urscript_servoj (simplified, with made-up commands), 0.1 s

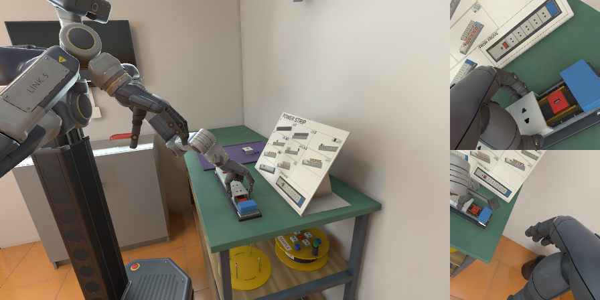R joints 85 81 -43 134 94 -100 35, 320 -261 313, 0 0 -100, 98 17 0, 96, tips 15 -12 123, 21 106 124, 4 106 125, -13 107 122, -28 104 102. L joints -11 40 -49 76 -6 -91 71, 514 -51 40, 1 -2 -100, -96 -27 0, 49, tips 15 -13 124, 24 -77 125, 7 -77 124, -10 -43 56, -22 -42 51. Torso joints 559. Base. Camera 484 -765 454, -2 95 -33, 100 0 -6
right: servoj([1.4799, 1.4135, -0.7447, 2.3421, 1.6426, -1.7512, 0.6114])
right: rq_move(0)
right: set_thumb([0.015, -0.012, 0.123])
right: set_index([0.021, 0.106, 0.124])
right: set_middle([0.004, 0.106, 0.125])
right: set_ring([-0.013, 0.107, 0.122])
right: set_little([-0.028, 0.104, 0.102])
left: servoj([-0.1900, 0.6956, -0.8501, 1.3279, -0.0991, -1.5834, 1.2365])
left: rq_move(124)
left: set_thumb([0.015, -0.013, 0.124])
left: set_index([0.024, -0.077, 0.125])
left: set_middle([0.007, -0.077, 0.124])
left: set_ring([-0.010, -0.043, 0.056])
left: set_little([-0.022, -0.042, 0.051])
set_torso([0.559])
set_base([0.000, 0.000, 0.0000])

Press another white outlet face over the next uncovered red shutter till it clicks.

right: servoj([1.4760, 1.4175, -0.7455, 2.3363, 1.6421, -1.7512, 0.6111])
left: servoj([-0.1927, 0.6899, -0.8542, 1.3127, -0.0997, -1.5755, 1.2380])
left: rq_move(164)
left: set_thumb([0.019, -0.055, 0.112])
left: set_index([0.022, -0.057, 0.121])
left: set_middle([0.006, -0.057, 0.118])
